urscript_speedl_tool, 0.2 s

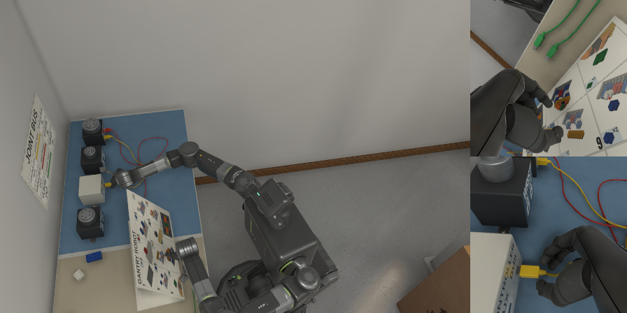R -543 1616 1053, -52 85 -9, 7 15 99, 20, tips 14 29 124, 24 64 125, 6 64 125, -10 42 60, -22 40 53. L -206 1500 641, -75 61 25, -66 -71 -25, 18, tips 15 -24 124, 16 -70 125, 7 -43 74, -10 -40 66, -22 -39 59. Base. Camera 1652, 3 79 61, 100 -3 0

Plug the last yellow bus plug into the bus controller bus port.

speedl(in_tool([-0.013, 0.003, -0.008, 0.03, 0.13, 0.22]), a=5) # right
rq_move(202) # right
set_thumb([0.000, 0.000, 0.000]) # right
set_index([0.000, 0.000, 0.000]) # right
set_middle([0.000, 0.000, 0.000]) # right
set_ring([0.001, -0.007, 0.018]) # right
set_little([0.003, -0.005, 0.014]) # right
speedl(in_tool([0.000, 0.000, 0.000, 0.00, 0.00, 0.00]), a=5) # left
rq_move(208) # left
set_thumb([0.000, 0.000, 0.000]) # left
set_index([0.000, 0.000, 0.000]) # left
set_middle([0.000, 0.000, 0.000]) # left
set_ring([0.000, 0.000, 0.000]) # left
set_little([0.000, 0.000, 0.000]) # left
set_base([0.000, 0.000, 0.00])
